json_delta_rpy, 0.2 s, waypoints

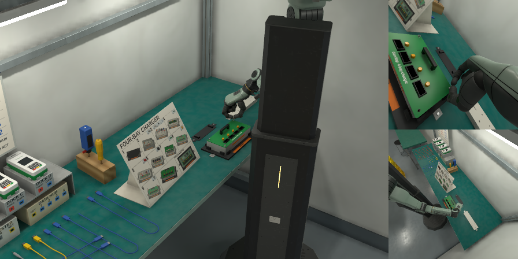R 350 323 67, 0 0 -100, -22 98 0, 0, tips 22 44 129, 26 65 131, 8 54 76, -14 51 68. Base. Camera -1892 -173 1428, 81 25 -53, 30 -95 0

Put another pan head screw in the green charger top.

{"arm": {"position": {"x": 0.0, "y": 0.1, "z": -4.6}, "thumb": {"thumb_x": 1.1, "thumb_y": 7.8, "thumb_z": -4.0}, "index": {"index_x": 0.2, "index_y": -6.5, "index_z": -3.7}, "middle": {"middle_x": 0.0, "middle_y": 0.0, "middle_z": -0.1}, "ring": {"ring_x": 0.0, "ring_y": -0.8, "ring_z": 0.5}}, "base": {"forward": 0.1, "left": 0.0, "turn_left": 0.0}}
